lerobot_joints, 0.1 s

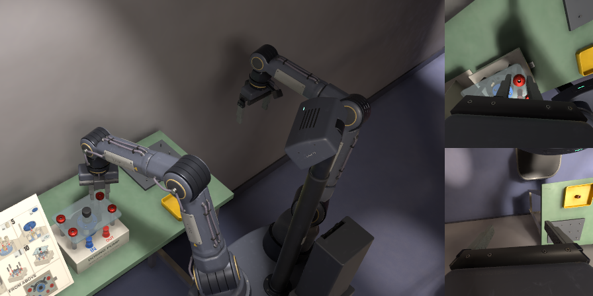R joints -27 6 -15 84 -18 95 11, 396 -243 256, 0 0 -100, 0 100 0, 110. L joints -31 25 -47 83 -2 75 137, 477 305 144, 0 0 -100, -51 -86 0, 32. Torso joints 433. Base. Camera -464 889 1479, 46 -54 -71, -67 -73 12
{"right_j1.pos": -27.0, "right_j2.pos": 5.6, "right_j3.pos": -15.0, "right_j4.pos": 84.1, "right_j5.pos": -18.3, "right_j6.pos": 94.7, "right_j7.pos": 11.2, "right_grip.pos": 100, "left_j1.pos": -30.7, "left_j2.pos": 24.5, "left_j3.pos": -47.3, "left_j4.pos": 82.8, "left_j5.pos": -1.6, "left_j6.pos": 75.2, "left_j7.pos": 136.7, "left_grip.pos": 29, "t1.pos": 432.9, "forward.pos": 0.0, "left.pos": 0.0, "turn_left.pos": 0.0}

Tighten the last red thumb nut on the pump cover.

{"right_j1.pos": -26.9, "right_j2.pos": 5.6, "right_j3.pos": -15.0, "right_j4.pos": 84.0, "right_j5.pos": -18.3, "right_j6.pos": 94.7, "right_j7.pos": 11.2, "right_grip.pos": 100, "left_j1.pos": -30.8, "left_j2.pos": 24.6, "left_j3.pos": -47.4, "left_j4.pos": 82.8, "left_j5.pos": -1.5, "left_j6.pos": 75.2, "left_j7.pos": 137.2, "left_grip.pos": 0, "t1.pos": 432.9, "forward.pos": 0.0, "left.pos": -0.1, "turn_left.pos": 0.0}
